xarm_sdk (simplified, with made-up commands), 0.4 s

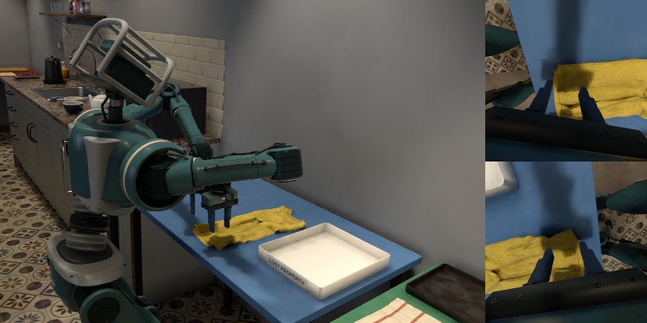R 316 -113 878, 3 0 -100, -100 2 -3, 46. L 327 16 882, 2 1 -100, 94 -34 2, 46. Base. Camera -407 -1133 1507, 59 75 -31, 79 -60 5
right.set_servo_cartesian([315.8, -112.6, 878.2, -178.3, 0.0, -91.1])
right.set_gripper_position(359)
left.set_servo_cartesian([326.7, 16.3, 882.1, 179.1, -0.9, 70.3])
left.set_gripper_position(359)
base.move(0.0, 0.0, 0.0)

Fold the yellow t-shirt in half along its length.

right.set_servo_cartesian([307.4, -111.3, 875.8, -178.3, 0.0, -91.5])
left.set_servo_cartesian([321.3, 15.5, 879.5, 179.0, -1.0, 69.5])
base.move(0.1, -0.1, 0.0)
